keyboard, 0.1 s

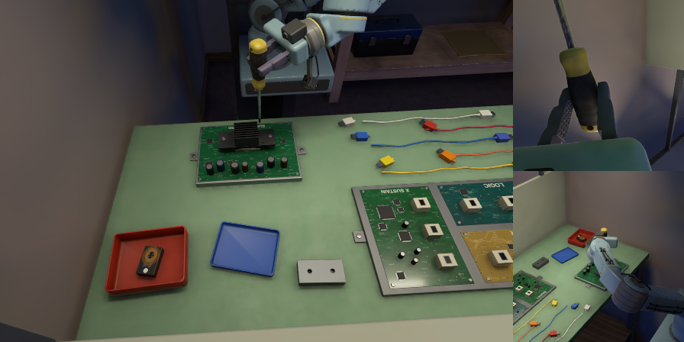R 4 335 498, -82 25 -51, 54 2 -84, 30. Camera 570, -2 79 61, 100 3 0

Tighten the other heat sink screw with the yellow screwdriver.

> d7 f7 w1 q5 x30
